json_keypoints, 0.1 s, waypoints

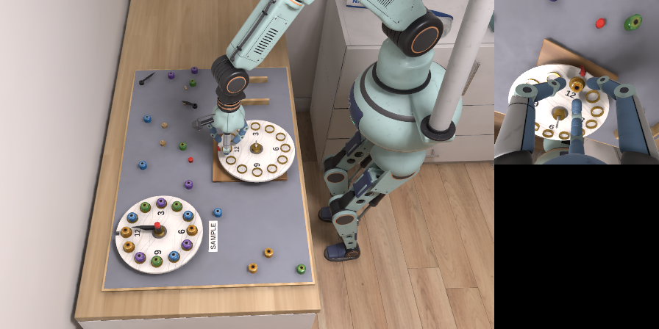R 486 185 80, 6 2 -100, -7 -100 -2, 38, tips 0 -27 147, 24 13 146, -23 14 147. Base. Camera 469 1031 1126, -3 -59 -81, -100 4 0
{"arm": {"points": [479.8, 182.4, 200.1, 488.4, 213.6, 80.9, 484.5, 155.7, 79.6], "thumb": [0.0, -27.1, 146.7], "index": [23.5, 13.5, 146.3], "middle": [-23.0, 13.5, 146.6]}, "base": [0.0, 0.0, 0.000]}

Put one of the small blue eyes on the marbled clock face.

{"arm": {"points": [534.7, 188.3, 239.6, 542.9, 221.5, 120.8, 550.7, 163.1, 119.7], "thumb": [0.0, -27.8, 146.5], "index": [23.5, 13.8, 146.3], "middle": [-23.3, 13.5, 146.8]}, "base": [0.2, -0.5, 0.000]}
